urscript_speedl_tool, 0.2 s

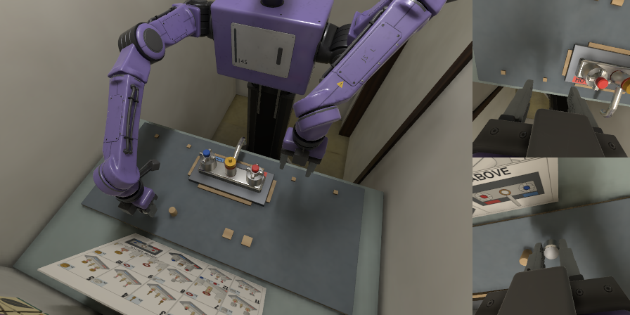R -276 675 265, 0 100 0, -94 0 35, 27. L 152 557 336, 0 100 0, -93 0 36, 60. Base. Camera 744, -1 83 55, 100 2 0

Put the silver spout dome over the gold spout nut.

speedl(in_tool([-0.142, -0.131, -0.111, 0.00, 0.00, 0.00]), a=5) # right
rq_move(206) # right
speedl(in_tool([0.000, 0.000, 0.000, 0.00, 0.00, 0.00]), a=5) # left
rq_move(92) # left
set_base([0.000, 0.000, 0.00])
